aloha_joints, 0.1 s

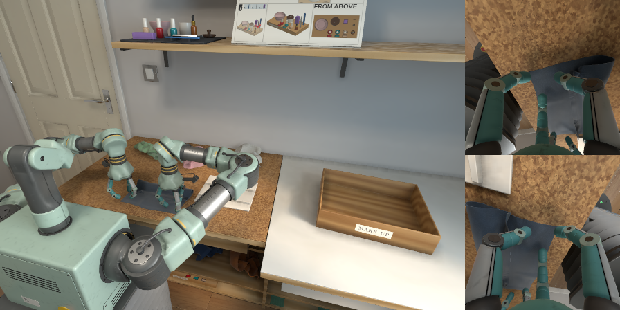R joints 106 30 -87 119 -110 113 67, 393 -100 29, 0 0 -100, -97 26 0, 44, tips 0 -30 147, 26 15 147, -26 15 147. L joints 98 32 -76 119 -121 127 59, 401 116 30, 1 0 -100, 97 26 0, 44, tips 0 30 146, 26 -15 146, -26 -15 146. Torso joints 129. Base. Camera -306 -514 666, 85 22 -47, 26 -97 1
[1.702, 0.563, -1.335, 2.077, -2.120, 2.221, 1.022, 0.31, 0.000, 0.030, 0.146, 0.026, -0.015, 0.146, -0.026, -0.015, 0.146, 1.849, 0.532, -1.523, 2.084, -1.927, 1.979, 1.174, 0.31, 0.000, -0.030, 0.147, 0.026, 0.015, 0.147, -0.026, 0.015, 0.147, 0.129, 0.000, 0.000, 0.000]

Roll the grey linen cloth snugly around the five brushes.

[1.682, 0.564, -1.343, 2.090, -2.134, 2.211, 1.034, 0.31, 0.000, 0.029, 0.146, 0.027, -0.015, 0.147, -0.025, -0.014, 0.146, 1.830, 0.530, -1.528, 2.097, -1.939, 1.967, 1.192, 0.31, 0.000, -0.029, 0.147, 0.027, 0.016, 0.147, -0.025, 0.015, 0.147, 0.129, 0.000, 0.000, 0.000]
